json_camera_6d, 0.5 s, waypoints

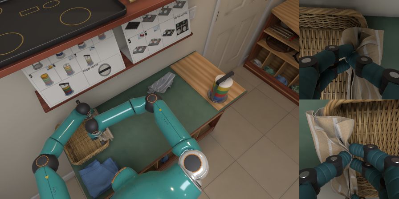R -292 199 1113, -13 33 94, -82 50 -29, 0, tips 0 -6 146, 12 8 147, -12 7 148. L -382 96 1186, -22 19 96, 82 -50 29, 0, tips 0 5 145, 12 -3 146, -12 -5 147. Base. Camera 1148, -3 -56 -83
{"right": {"position": [-0.292, 0.199, 1.113], "rotation": [0.562, 0.802, -0.202, -0.817, 0.499, -0.288], "gripper": 0.000, "thumb": [0.000, -0.006, 0.146], "index": [0.012, 0.008, 0.147], "middle": [-0.012, 0.007, 0.148]}, "left": {"position": [-0.382, 0.096, 1.186], "rotation": [-0.536, -0.843, 0.050, 0.816, -0.502, 0.287], "gripper": 0.000, "thumb": [0.000, 0.005, 0.145], "index": [0.012, -0.003, 0.146], "middle": [-0.012, -0.005, 0.147]}, "base": [0.000, 0.000, 0.000]}

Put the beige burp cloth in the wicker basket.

{"right": {"position": [-0.350, 0.263, 1.139], "rotation": [0.575, 0.751, -0.324, -0.816, 0.497, -0.297], "gripper": 0.000, "thumb": [0.000, 0.026, 0.124], "index": [0.012, -0.016, 0.133], "middle": [-0.012, -0.021, 0.132]}, "left": {"position": [-0.437, 0.160, 1.211], "rotation": [-0.571, -0.797, 0.197, 0.810, -0.507, 0.295], "gripper": 0.000, "thumb": [0.000, -0.024, 0.125], "index": [0.012, 0.020, 0.132], "middle": [-0.012, 0.021, 0.132]}, "base": [0.000, 0.000, 0.000]}
